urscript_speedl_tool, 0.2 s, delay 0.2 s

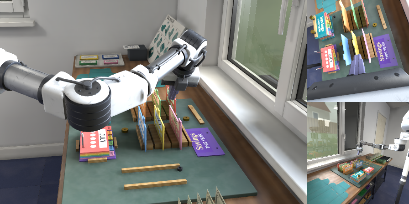R 67 420 1013, -18 86 47, 98 12 17, 0. Base. Camera 627, 1 40 92, 100 -2 0

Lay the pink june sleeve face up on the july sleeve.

speedl(in_tool([-0.051, 0.078, 0.107, -0.18, 0.00, -0.13]), a=5)
rq_move(223)
set_base([0.000, 0.000, 0.00])
